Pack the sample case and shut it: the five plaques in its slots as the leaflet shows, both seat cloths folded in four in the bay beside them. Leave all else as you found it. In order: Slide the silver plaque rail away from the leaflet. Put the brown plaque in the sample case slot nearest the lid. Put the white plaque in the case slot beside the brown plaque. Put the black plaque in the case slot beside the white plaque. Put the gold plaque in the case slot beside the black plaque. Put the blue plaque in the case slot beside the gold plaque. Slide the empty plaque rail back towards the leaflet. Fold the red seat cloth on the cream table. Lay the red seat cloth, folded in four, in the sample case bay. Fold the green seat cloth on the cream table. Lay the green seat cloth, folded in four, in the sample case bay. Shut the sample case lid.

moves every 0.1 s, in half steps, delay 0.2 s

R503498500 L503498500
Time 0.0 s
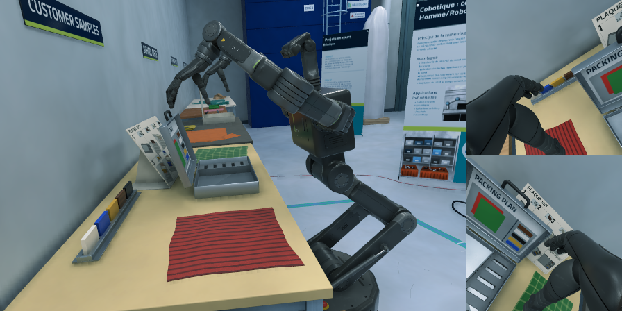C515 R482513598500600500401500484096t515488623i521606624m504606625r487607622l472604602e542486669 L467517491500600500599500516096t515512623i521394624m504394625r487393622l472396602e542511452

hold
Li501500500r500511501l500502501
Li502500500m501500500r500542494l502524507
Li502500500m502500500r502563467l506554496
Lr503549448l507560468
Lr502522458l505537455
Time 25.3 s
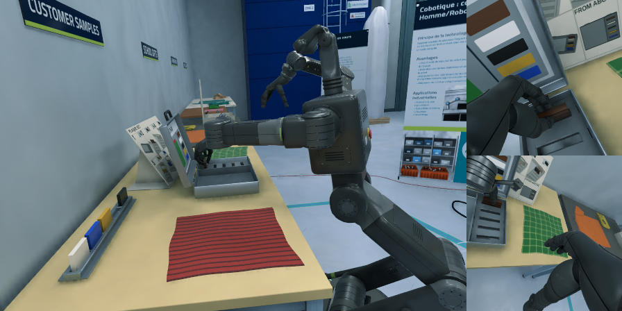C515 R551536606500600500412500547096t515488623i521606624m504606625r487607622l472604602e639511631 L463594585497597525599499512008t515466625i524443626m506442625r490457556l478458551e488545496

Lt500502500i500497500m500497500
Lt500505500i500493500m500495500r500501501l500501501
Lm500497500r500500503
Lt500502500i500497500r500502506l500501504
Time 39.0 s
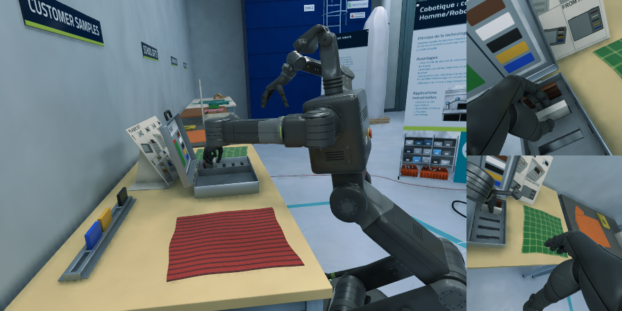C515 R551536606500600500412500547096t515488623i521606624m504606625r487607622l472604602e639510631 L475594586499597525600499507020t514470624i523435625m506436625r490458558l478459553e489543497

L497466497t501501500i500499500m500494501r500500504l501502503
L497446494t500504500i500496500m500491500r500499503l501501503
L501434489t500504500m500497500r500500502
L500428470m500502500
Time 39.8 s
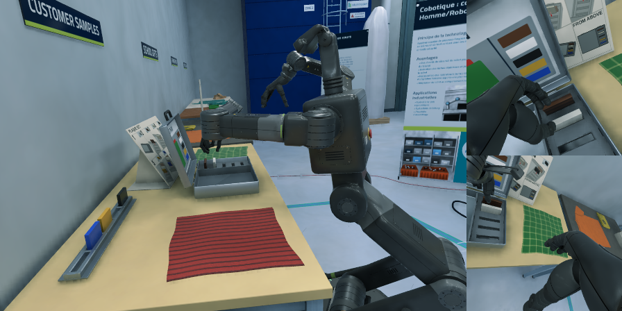C515 R551536606500600500412500547096t515488623i521606624m504606625r487607622l472604602e639510631 L474578578499597525600499507028t515475624i524432625m506430625r490460565l479461559e486536491

L493438396500500500500e484474404
L493440396e491474406
L493440396e496476406
L493438396e502476404
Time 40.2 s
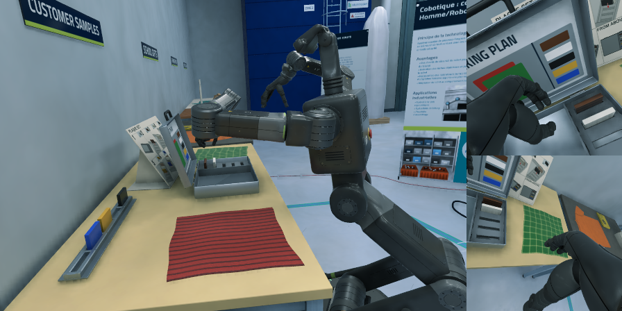C515 R551536606500600500412500547096t515488623i521606624m504606625r487607622l472604602e640510631 L472566559499597526600500507028t515475624i524432625m506431625r490460566l479461560e482530473

L493440396e508480407
L491438395e514480402
L491438395
L490440396
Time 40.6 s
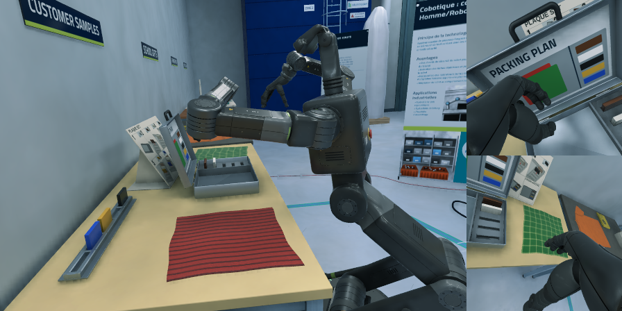C515 R551536606500600500412500547096t515488623i521606624m504606625r487607622l472604602e640511631 L470554539499597526600500507028t515475624i524432625m506431625r490460566l479461560e482525454

L487442396500500500500
L480448394
L473450392
L463460393
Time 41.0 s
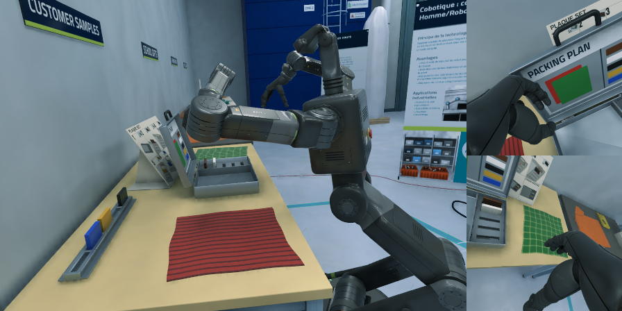C515 R551536606500600500412500547096t515488623i521606624m504606625r487607622l472604602e640510631 L467543519498597526600500507028t515475624i524432625m506431625r490460566l479461560e486523436

L451468398e541510426
L435486410
L420506424
L408530446
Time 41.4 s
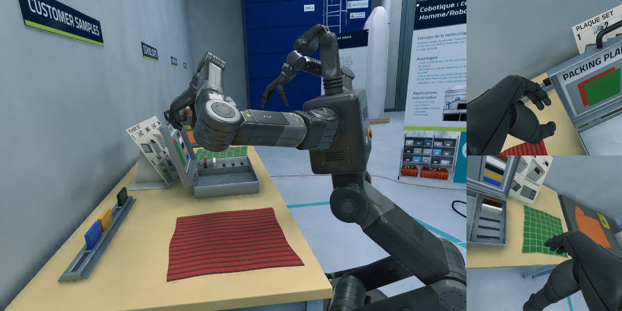C515 R551536606500600500412500547096t515488623i521606624m504606625r487607622l472604602e640510631 L459536498499597526600499507028t515475624i524432625m506431625r490460566l479461560e493525419

L404548468
L404560492
L406570506
L411574521e480518526
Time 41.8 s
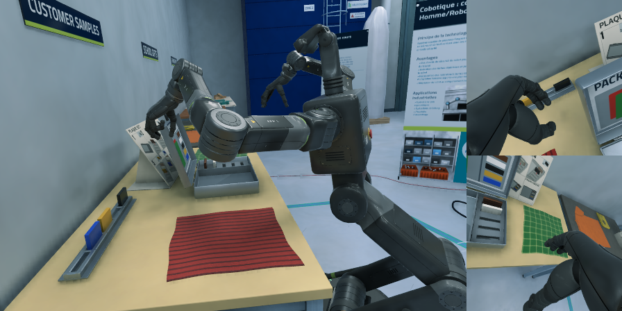C515 R551536606500600500412500547096t515488623i521606624m504606625r487607622l472604602e640510631 L441542489499597526600499507028t515475624i524432625m506431625r490460566l479461560e496530413

L414578527
L415576531
L416576532
L416578532
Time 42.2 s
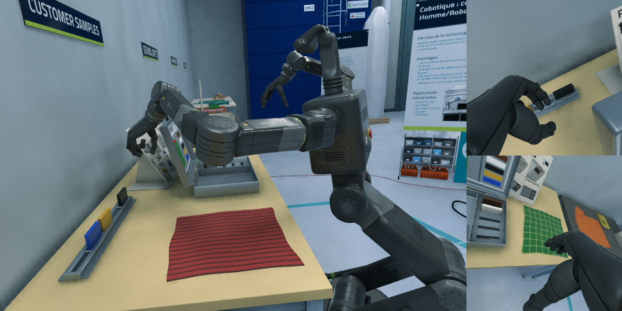C515 R551536606500600500412500547096t515488623i521606624m504606625r487607622l472604602e640510631 L423557492499597526600499507028t515475624i524432625m506431625r490460566l479461560e492534418

L416576532
L419576533
L419574533e473522575
L431564528
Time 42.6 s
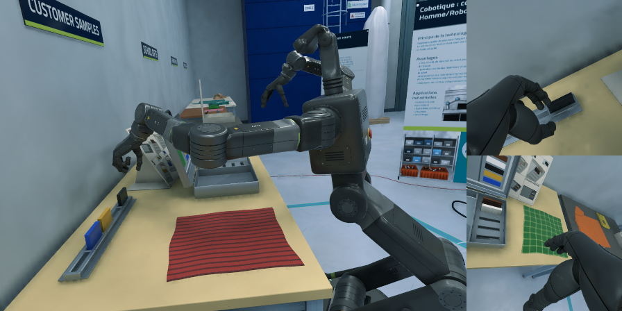C515 R551536606500600500412500547096t515488623i521606624m504606625r487607622l472604602e640510631 L407572498499597525600499507028t515475624i524432625m506431625r490460566l479461560e486539429

L448548523
L471528515
hold
hold
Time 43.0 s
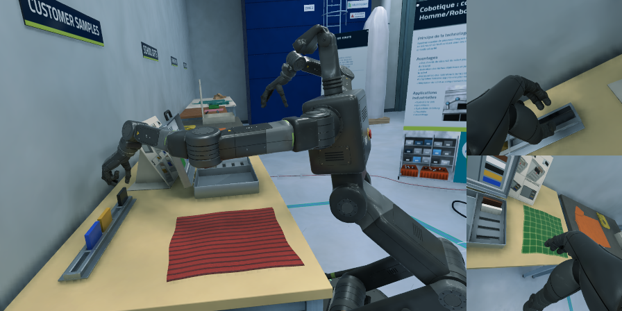C515 R551536606500600500412500547096t515488623i521606624m504606625r487607622l472604602e640511631 L394584502499597525600499507028t515475624i524432625m506431625r490460566l479461560e482543442

L503498500500500503500
hold
hold
hold
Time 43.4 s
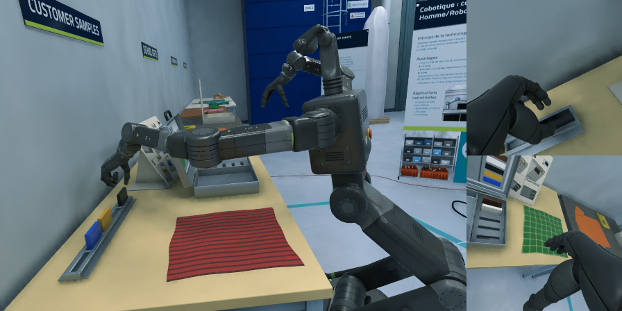C515 R551536606500600500412500547096t515488623i521606624m504606625r487607622l472604602e640511631 L393585503498597525600500507028t515475624i524432625m506431625r490460566l479461560e482544444

hold
L501496501
hold
L501496501
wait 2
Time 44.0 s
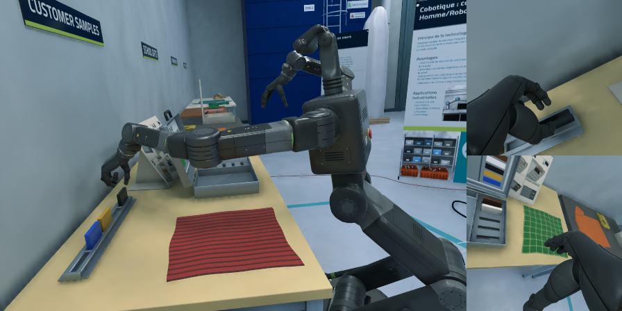C515 R551536606500600500412500547096t515488623i521606624m504606625r487607622l472604602e640511631 L393585503498597525600500507028t515475624i524432625m506431625r490460566l479461560e482544444

L503500500
L501510499
L501522499t500498500i500502500m500503500
L500532497t500495500i500504500m500505500
L501536499i500504500m500505500
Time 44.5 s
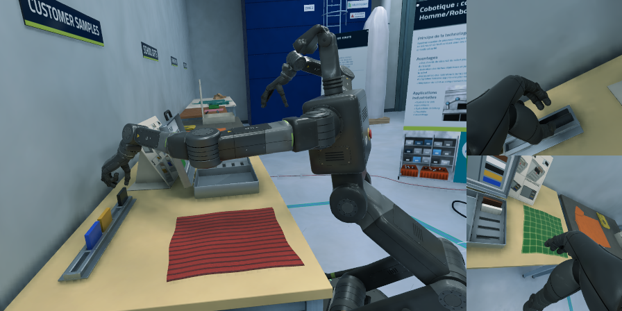C515 R551536606500600500412500547096t515488623i521606624m504606625r487607622l472604602e640511631 L393586503498597525600500507028t515475624i524432625m506431625r490460566l479461560e482544444

L501532499t500496500i500504500m500505500
L501526499t500496500i500504500m500505500
L501514499t500496500i500504500m500505500
Lt500496500i500504500m500505500
